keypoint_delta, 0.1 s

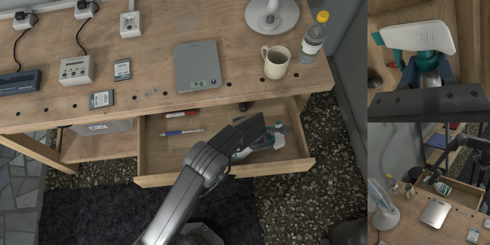R 146 980 349, 45 89 3, 7 0 -100, 33. Camera 1068, -14 90 40, 99 15 0

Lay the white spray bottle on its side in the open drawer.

R524528501479511467475511533
